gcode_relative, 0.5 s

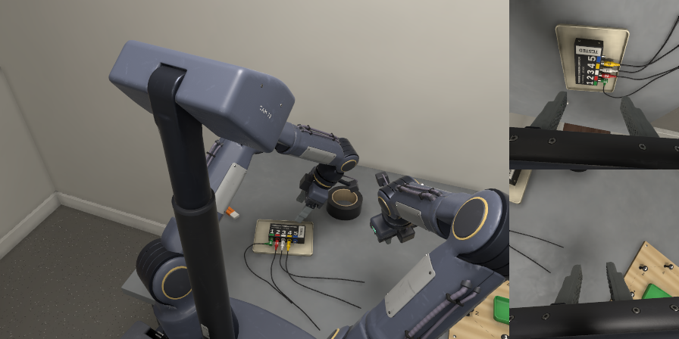R 460 -149 232, 42 5 -91, 70 -65 29, 33. L 510 133 144, -19 42 -89, -91 -42 0, 73. Base. Camera -306 -289 1030, 64 45 -63, 54 -84 -5

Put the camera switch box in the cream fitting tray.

T2 G91 G1 X-0.9 Y0.7 Z3.0
